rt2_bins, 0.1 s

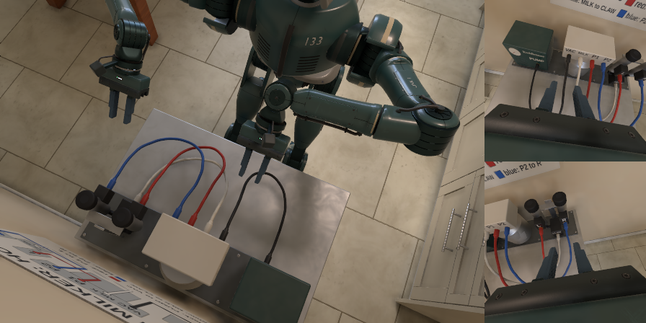R 474 -319 285, 70 1 -71, 1 -100 0, 32. L 477 52 287, 71 0 -71, -1 -100 0, 32. Base. Camera 706 130 1072, -30 -13 -94, -42 91 0

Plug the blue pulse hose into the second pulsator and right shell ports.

1 128 128 128 128 128 128 182 128 128 128 128 128 128 182 128 128 128
